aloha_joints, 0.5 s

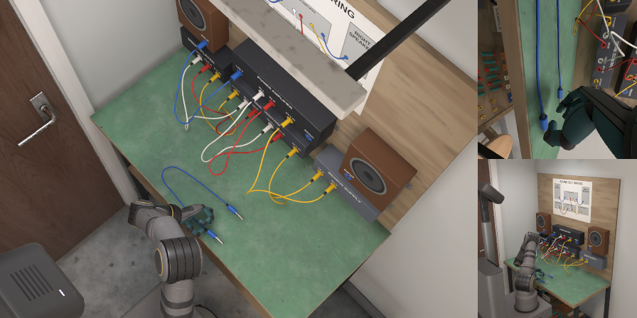R joints -34 37 33 115 103 -80 -89, 344 219 27, 10 -70 -71, 99 14 0, 9, tips 15 24 91, 15 55 91, 5 36 62. Torso joints 539. Base. Camera 109 -168 1593, 26 28 -92, 74 -67 0
[-0.589, 0.651, 0.579, 2.014, 1.791, -1.395, -1.560, 0.12, 0.015, 0.024, 0.091, 0.015, 0.055, 0.091, 0.005, 0.036, 0.062, 0.539, 0.000, 0.000, 0.000]

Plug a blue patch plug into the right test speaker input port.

[-0.610, 0.721, 0.552, 2.003, 1.752, -1.384, -1.505, 0.12, 0.015, 0.023, 0.091, 0.015, 0.055, 0.092, 0.005, 0.036, 0.062, 0.539, 0.000, 0.000, 0.000]
